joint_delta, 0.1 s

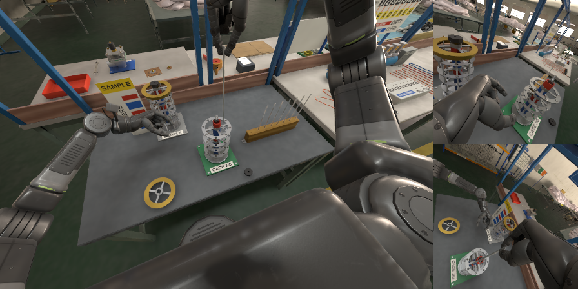R joints 91 45 -39 107 95 -101 15, 400 -173 541, 4 3 -100, 67 74 5, 0, tips 15 38 124, 16 53 126, 6 44 67, -10 41 59, -21 41 54. L joints 51 32 -52 83 101 -52 14, 499 15 242, -41 -71 -58, -87 50 0, 29, tips 15 -16 125, 15 -76 125, 6 -44 74, -10 -40 66, -21 -39 60. Torso joints 344. Base. Head -21 54. Camera 65 -27 685, 53 -21 -82, -36 -93 0

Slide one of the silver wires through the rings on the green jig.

R500459481497476517516500t501507498i501493498m500500500r500500500l500500500 L500500500501500500501500t500500500i500500500m500500500r500500499l500500500 B500500500
